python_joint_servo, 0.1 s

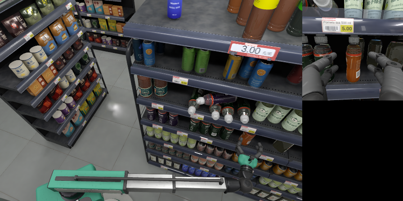R joints 117 228 232 90 -69 -2, -212 -1019 1091, 67 -74 0, -74 -67 4, 78, tips 19 -47 147, 18 47 147, -18 48 146, -18 -47 147. Torso joints 761. Camera -429 -350 2120, 59 -22 -78, -42 -91 -6
arm.servo_j([2.043, 0.228, 0.232, 1.571, -1.210, -0.043])
arm.gripper.move(0.078)
arm.move_thumb(0.019, -0.047, 0.147)
arm.move_index(0.018, 0.047, 0.147)
arm.move_middle(-0.018, 0.048, 0.146)
arm.move_ring(-0.018, -0.047, 0.147)
torso.move(0.761)

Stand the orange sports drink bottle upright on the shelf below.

arm.servo_j([2.080, 0.221, 0.226, 1.571, -1.248, -0.043])
arm.move_middle(-0.018, 0.048, 0.147)
